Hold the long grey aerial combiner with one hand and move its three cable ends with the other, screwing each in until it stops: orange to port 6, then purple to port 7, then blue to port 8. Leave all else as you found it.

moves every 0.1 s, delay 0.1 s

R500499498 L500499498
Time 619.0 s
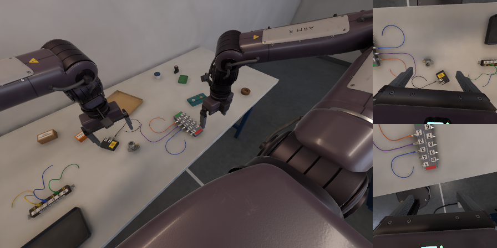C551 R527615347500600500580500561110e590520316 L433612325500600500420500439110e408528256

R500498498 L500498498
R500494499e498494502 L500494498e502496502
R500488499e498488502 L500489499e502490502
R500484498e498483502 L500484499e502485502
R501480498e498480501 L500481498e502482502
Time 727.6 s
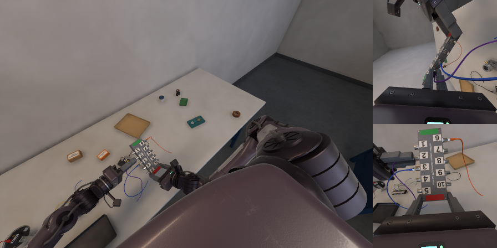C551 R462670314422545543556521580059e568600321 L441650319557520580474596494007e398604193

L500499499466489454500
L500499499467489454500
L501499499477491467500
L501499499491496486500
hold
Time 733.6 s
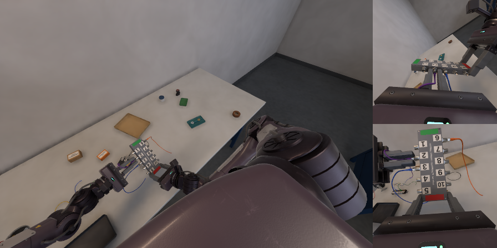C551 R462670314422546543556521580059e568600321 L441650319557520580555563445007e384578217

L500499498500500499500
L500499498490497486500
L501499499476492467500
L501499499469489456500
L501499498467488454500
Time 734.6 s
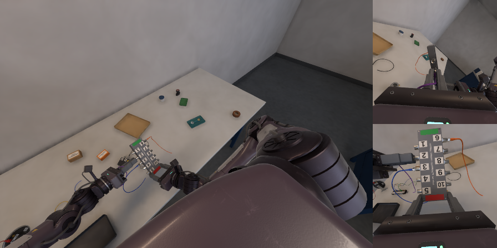C551 R462670314422545543556521580059e568600321 L441650319557520580569435467007e385585207

L501499499467488453500
L501499499466489453500e504508494
L501499499466489453500
L501499499467488454500
L501499498466488454500
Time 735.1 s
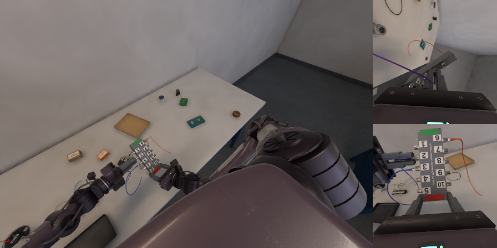C551 R462670314422545543556521580059e568600321 L441650319557520580489406531007e387591202

L501499498466488453500
L501499499466488453500e506508496
L501499499467489453500
L501499499467489453500
L501499499466488453500
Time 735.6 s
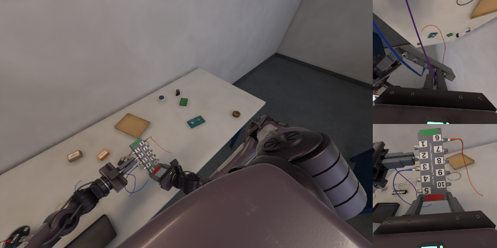C551 R461670314422545543556521580059e568600321 L441650319557520580422483560007e391596197

L501499499466488453500
L501499499467489453500e508509497
L500499499467489453500
L500499499466488454500
L500499499466488454500
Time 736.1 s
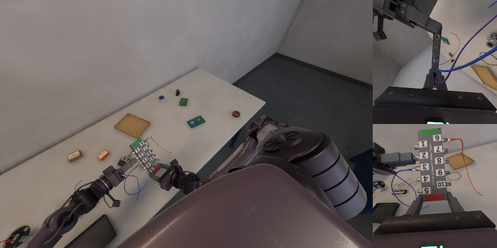C551 R461670314422545543556521580059e568600321 L441651319557520580443580521007e396602194

L501499499467488453500e510511498
L501499499467488453500
L500499499466488453500
L500499499467488454500
L500499499477492467500
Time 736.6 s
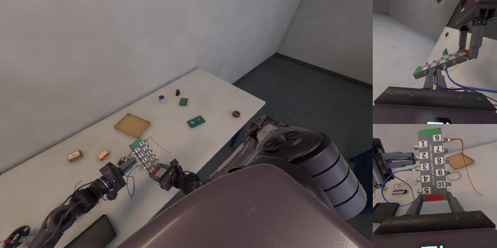C551 R461670314422545543556521580059e568600321 L441650319557521580528586458007e402608191

R501499499 L501499499491497486500
L501499499498499497500
hold
hold
hold
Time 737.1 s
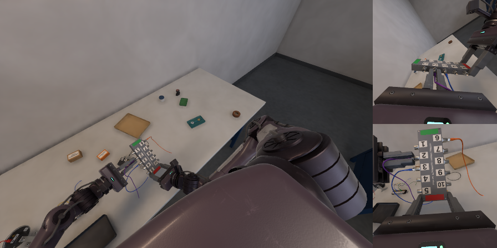C551 R461670314422545543556521580059e568600321 L441650319557520580555563445007e405610191

hold
L500499499501500501510
L500499499501500500507
L500499499500500500500
hold
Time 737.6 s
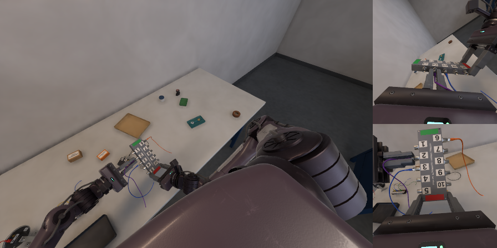C551 R461670314422545543556521580059e568600321 L441651319557520580554564445007e405610191

hold
hold
L501499499501500501500
L501499499512504516500
L501500499525509535500
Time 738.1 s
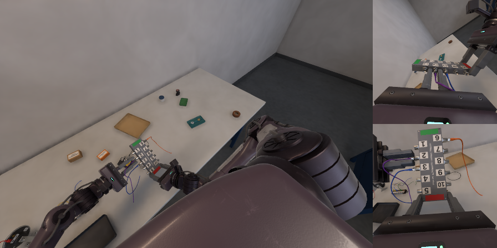C551 R461670314422546543556521580059e568600321 L441650319557520580554564445014e405610191

L500499499532511545500
L500499499534512546500
L501499498534512547500
L501500498534511547500e487488506
L501499499534512547500
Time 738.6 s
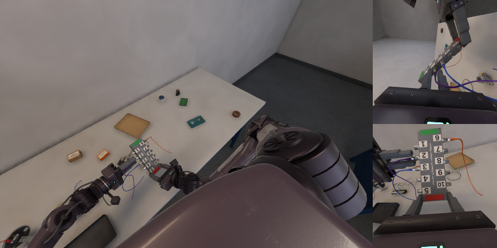C551 R462670314422546543556521580059e568600321 L441650319557520580478597491014e400605192

L500499499534512547500
L500500499533511547500
L501500499533511547500
L501499499534512547500
L501499498534512547500e491488510
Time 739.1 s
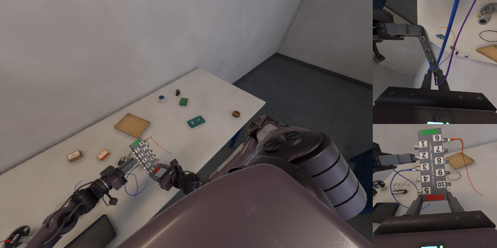C551 R462670314422546543556521580059e568600321 L441650319557520580419531550014e394599195

L500499498534512547500
L500499499534512547500
L501500499533511547500
L501499499534511547500
L501499499534512547500e493490511
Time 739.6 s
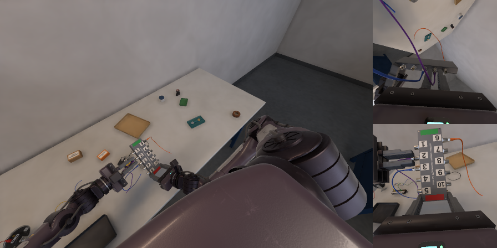C551 R462671314422546543556521580059e568600321 L441651319557520580452429552014e390594199

L501499499533512546500
L501499499534512547500
L501499499534512547500
L501499499534512547500e496490513
L501499499534512547500
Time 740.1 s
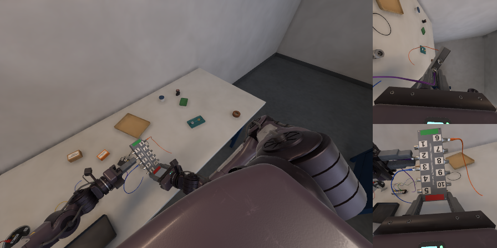C551 R462670314422546543556521580059e568600321 L441650319557520580539408495014e386588204

L500500499534512547500
L501500499534512546500
L501499499534512546500
L500499499534511547500e497489516
L500499499534511547500
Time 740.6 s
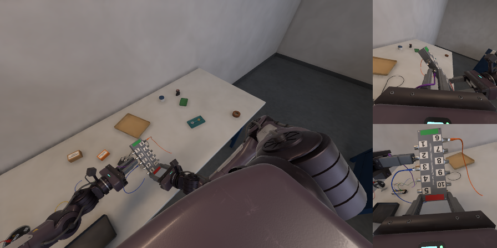C551 R462671314422546543556521580059e568600321 L441651319557520580582491444014e384583210

L501499499533512546500
L501499499522508531500
L501499499509503512500
hold
hold
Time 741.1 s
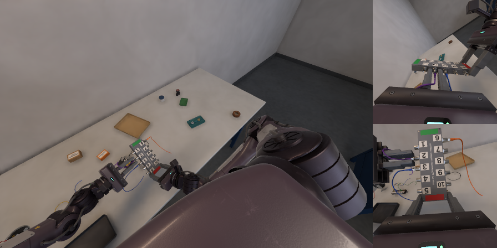C551 R462670314422546543556521580059e568600321 L441650319557520580554564446014e383579215

hold
hold
hold
hold
hold
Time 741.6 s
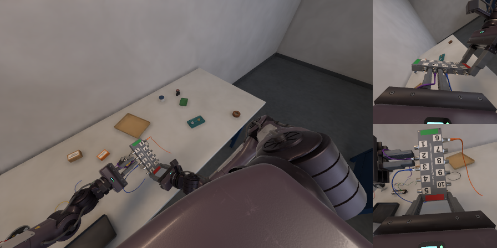C551 R462670314422546543556521580059e568600321 L441650319557520580555564445014e384579215

hold
hold
hold
hold
L501499499500500500486
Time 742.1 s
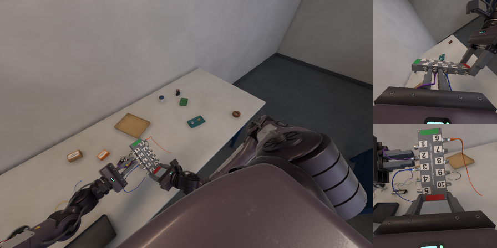C551 R462670314422546543556521580059e568600321 L441650319557520580555564445014e384579215

hold
hold
hold
hold
hold
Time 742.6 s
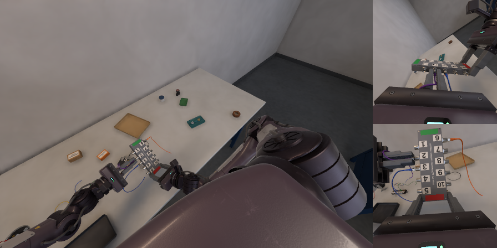C551 R462670314422546543556521580059e568600321 L441650319557520580555563445007e384579215

hold
L501499499490497486500
L501499499476492467500
L500499498468489456500
L501499498466488454500
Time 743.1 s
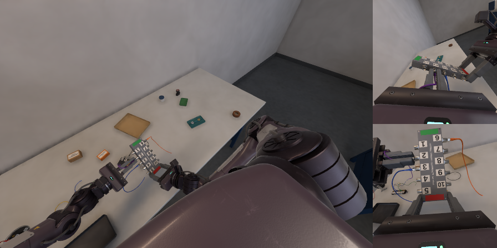C551 R462670314422545543556521580059e568600321 L441650319557520580570538440007e384581213

L501499499466488453500e503509491
L501499499467488453500
L501500499467488454500
L501499499466488453500
L501499499466488453500
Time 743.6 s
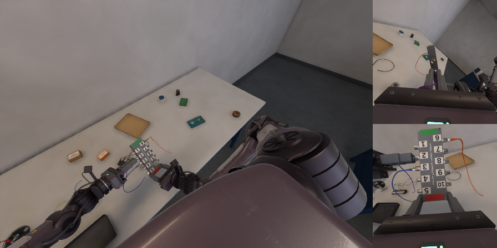C551 R462671314422545543556521580059e568600321 L441650319557520580569436467007e385586206

L501499498466488453500e504508493
L501499498467488453500
L501499499467489453500
L501499499466489453500
L501499499466488454500
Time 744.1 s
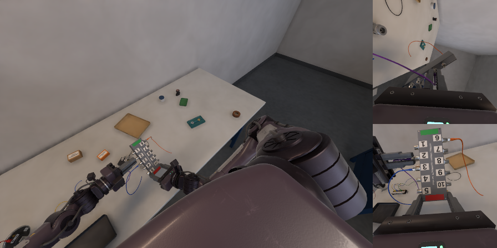C551 R462671314422545543556521580059e568600321 L441651319557520580489406531007e388591201

L501499499466488453500e506509495
L501499499467488453500
L501498499467489453500
L501498499467489453500
L501499499467488454500
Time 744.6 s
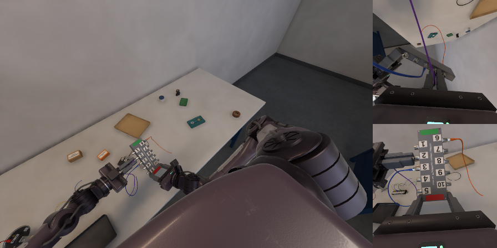C551 R461670314422545543556521580059e568600321 L441651319557520580422483560007e392597197

L501499499466488453500e507509496
L501499499466488453500
L500498500467488453500
L500498500467488453500
L500499499467488453500
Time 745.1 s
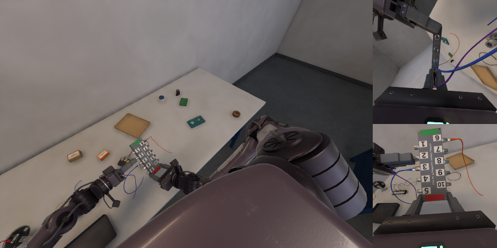C551 R461670314422545543556521580059e568600321 L441650319557520580443579520007e397602193

L500499499467488453500e510510498
L500499499467488453500
L500499499467488453500
L500499499467488454500
L501499499476492467500
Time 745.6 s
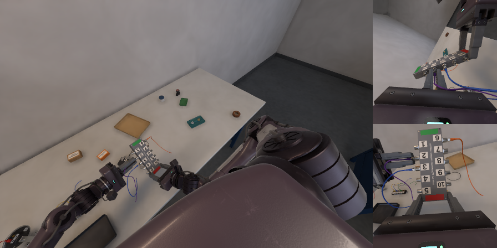C551 R461670314422545543556521580059e568600321 L441650318557520580528586458007e403609191

L501499499490497486500
hold
hold
hold
hold
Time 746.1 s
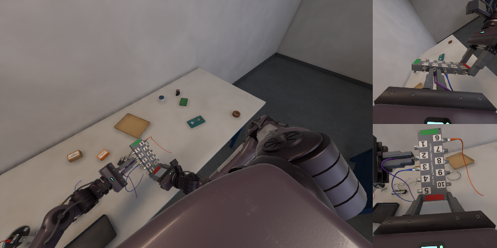C551 R461670314422546543556521580059e568600321 L441650318557520580555563445007e406611190

hold
L501499499501500500510
L500499499501500500507
L500499499500500500500
hold
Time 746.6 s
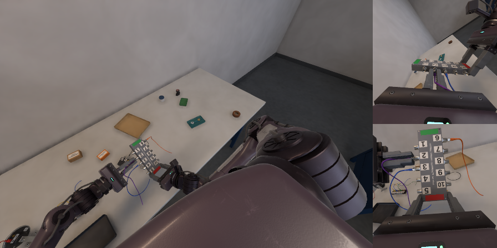C551 R461670314422546543556521580059e568600321 L441650318557520580555563445007e406611190

hold
L501499499
L501499499505502508500
L501499499519506526500
L501499499530510541500
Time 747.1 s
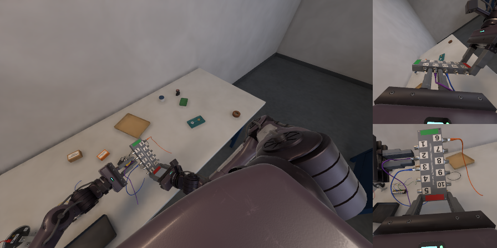C551 R462671314422546543556521580059e568600321 L441650319557520580551567446014e406611191

L501500498533512546500
L500500499533512547500
L500500499533512547500
L501499499534512547500e487487506
L501499498534512547500
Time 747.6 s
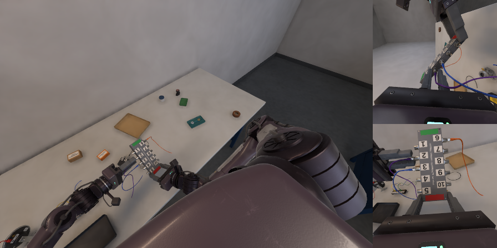C551 R462670314422546543556521580059e568600321 L441650319557521580469595498014e400605192

L501499498534512547500
L501499499534512546500
L500500499534512546500
L500500499534511547500e490489509
L501499499534511547500
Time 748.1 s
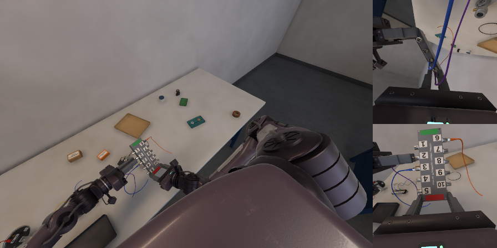C551 R461671314422546543556521580059e568600321 L441650319557520580418520554014e394600195

L501499499534512547500
L501499499533512547500
L500499499534511547500
L501499499534512547500
L501500499534512547500e493489511
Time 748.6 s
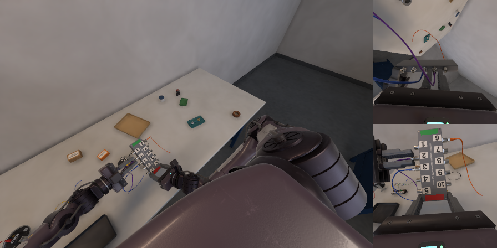C551 R462670314422546543556521580059e568600321 L441650319557520580460422548014e389594199

L501499499534512546500
L501499499534512546500
L501499499534511547500
L500500499534511547500
L501499499534512547500e495488514
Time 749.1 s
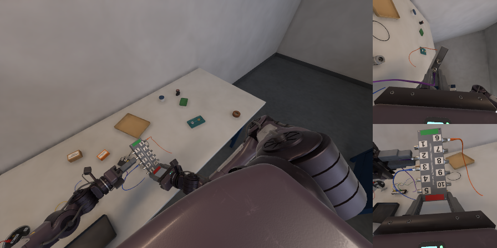C551 R462670314422546543556521580059e568600321 L441650319557520580547413488014e386588204

L501499499534512547500
L500499499534512547500
L501500498533512547500
L501499499534512547500
L501499499534512547500
